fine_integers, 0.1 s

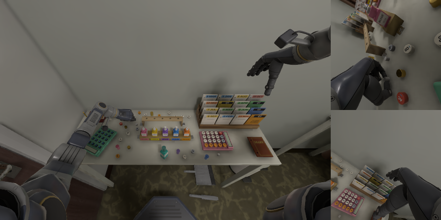R 484 -342 434, 0 0 -100, 100 0 0, 96, tips 15 -12 123, 21 106 124, 4 106 125, -13 107 122, -28 104 102. L 632 253 5, 41 0 -91, 0 100 0, 2, tips 18 -33 106, 19 -57 108, 7 -44 73, -10 -40 65, -21 -39 59. Base. Head 0 48. Camera 113 -1 693, 67 0 -74, 0 -100 0
48397,-34224,43422,-22185,-22188,-8,9600,1494,-1202,12307,2112,10563,12425,395,10632,12533,-1255,10667,12163,-2814,10436,10223,63163,25272,456,26,27229,35,246,1788,-3297,10572,1884,-5705,10751,653,-4381,7279,-962,-4001,6477,-2132,-3902,5860,0,0,0,7,8371

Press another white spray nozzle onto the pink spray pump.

48377,-34218,43447,-22179,-22181,-16,9600,1492,-1200,12307,2113,10562,12425,393,10631,12533,-1256,10666,12164,-2815,10434,10224,63186,25195,2370,-805,27230,216,0,1827,-3643,10454,1929,-5424,10564,653,-4380,6979,-962,-4001,6177,-2023,-3896,5651,-4,9,-1,-10,8373
